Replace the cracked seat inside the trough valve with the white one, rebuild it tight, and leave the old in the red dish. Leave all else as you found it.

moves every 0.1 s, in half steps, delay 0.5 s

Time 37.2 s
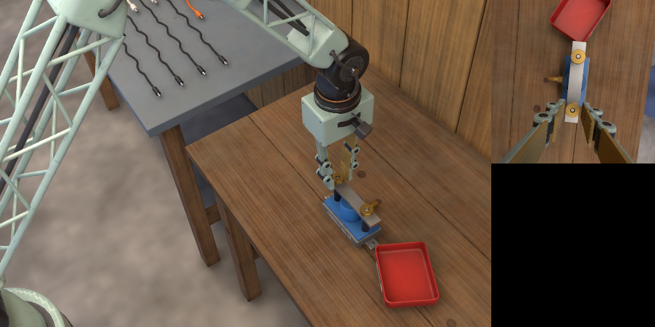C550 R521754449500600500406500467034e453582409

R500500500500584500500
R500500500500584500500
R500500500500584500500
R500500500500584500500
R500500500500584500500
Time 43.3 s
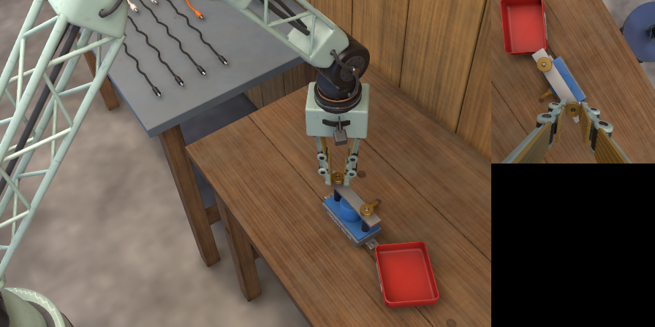C550 R521754449500600500400500502026e453582409

R500492498500414500500
R500496498500414500500
R500502500500414500500
R500500500500416500500
R500500500500440500500
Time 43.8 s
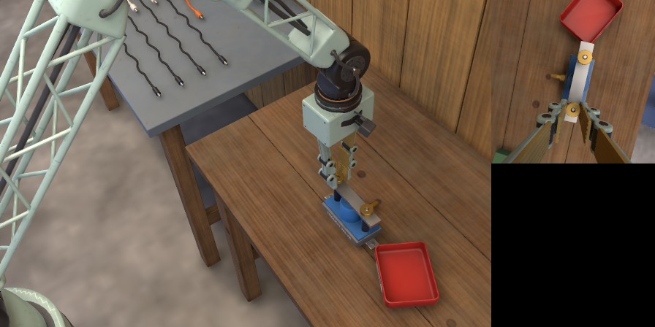C550 R521754449500600500428500431026e452581409

R500500500500474500500
R500500500500494500500
hold
hold
R500492500500516500500
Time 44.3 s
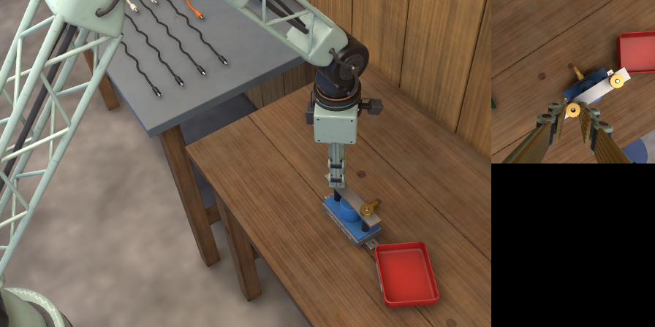C550 R521753449500600500499500400026e452581409

R500484500500532500500
R498474500500538500500
R498470502500536500500
R496470508500536502500
R495476516498538502500
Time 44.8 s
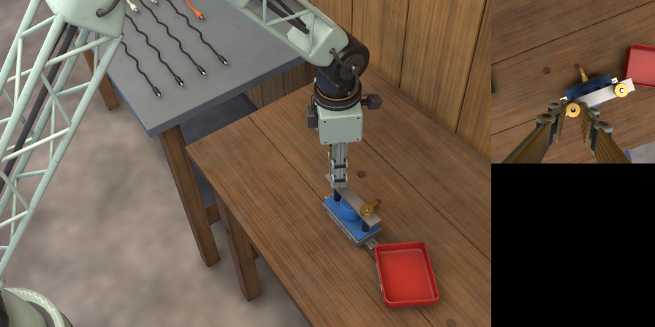C550 R521752449500600500495500400026e452581409

R493490526498538500500
R490502535500538500500
R486516541500536500500
R484524547500536500500
R484530551500538500500
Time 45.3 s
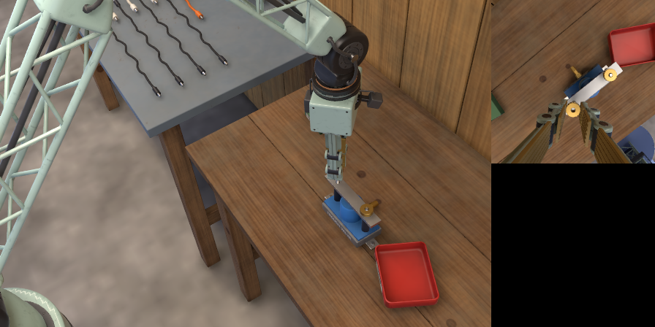C550 R520746451500600500464500407026e449578408

R484532551502538500500
R484536551502536500500
R482536549502536500500
R482538549502538498500
R484540547502538498500
